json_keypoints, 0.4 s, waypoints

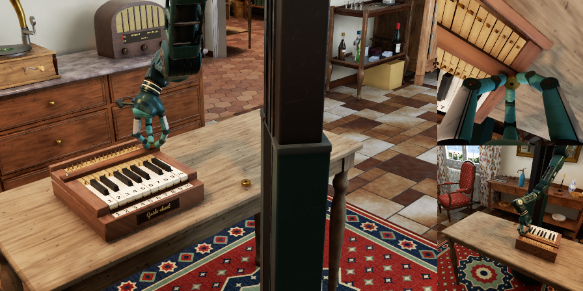R 224 -373 113, 0 0 -100, -77 -64 0, 20, tips 0 -16 151, 18 10 152, -15 9 151. Base. Camera 93 971 680, -5 -92 -40, -100 6 -3
{"arm": {"points": [224.3, -373.5, 232.6, 239.6, -360.2, 112.7, 209.4, -385.7, 112.6], "thumb": [0.0, -16.0, 151.5], "index": [18.0, 10.4, 151.8], "middle": [-15.1, 8.7, 150.7]}, "base": [0.0, 0.0, 0.000]}

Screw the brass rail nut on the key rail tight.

{"arm": {"points": [224.2, -375.6, 232.1, 236.3, -374.8, 112.0, 211.8, -376.9, 112.1], "thumb": [0.0, 6.1, 138.7], "index": [-11.0, -7.6, 131.8], "middle": [9.8, -6.6, 133.2]}, "base": [0.0, 0.0, -0.001]}
